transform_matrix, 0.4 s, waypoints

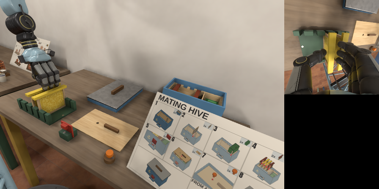R 403 41 139, -13 -32 -94, -34 -87 35, 31, tips 0 -28 176, 30 26 178, 0 26 178, -30 26 178. Base. Camera -231 -459 514, 87 3 -49, 10 -99 11
matrix: 0.931 -0.340 -0.129 0.403 -0.364 -0.873 -0.323 0.041 -0.002 0.348 -0.937 0.139; gripper: 0.031; thumb: 0.000 -0.028 0.176; index: 0.030 0.026 0.178; middle: 0.000 0.026 0.178; ring: -0.030 0.026 0.178
base: 0.000 0.000 0.000

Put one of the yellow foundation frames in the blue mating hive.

matrix: 0.932 -0.340 -0.127 0.402 -0.363 -0.874 -0.322 0.039 -0.002 0.347 -0.938 0.131; gripper: 0.032; middle: 0.000 0.027 0.178; ring: -0.030 0.026 0.179
